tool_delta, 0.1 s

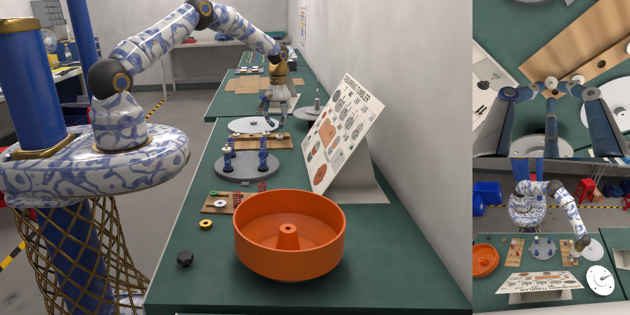R 134 424 1261, 0 100 -1, -34 1 94, 24, tips 0 -20 147, 17 10 147, -17 10 147. Base. Camera 506, -2 40 91, 100 6 0

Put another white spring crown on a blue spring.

R493505507500499500499t500500500i499500500m500500500 B500500500
